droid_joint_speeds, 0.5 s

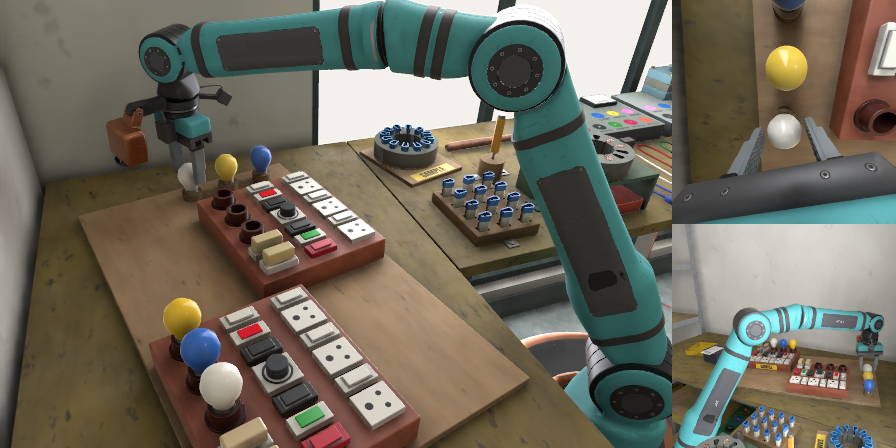R joints 33 26 75 0 79 -66, 774 -465 69, 0 0 -100, -54 84 0, 56. Base. Camera 747 477 568, -23 -80 -56, -97 26 3

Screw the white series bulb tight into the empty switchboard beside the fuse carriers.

[0.00, 0.00, 0.00, 0.00, 0.00, 0.00, 0.62, 0.000, 0.000, 0.000]
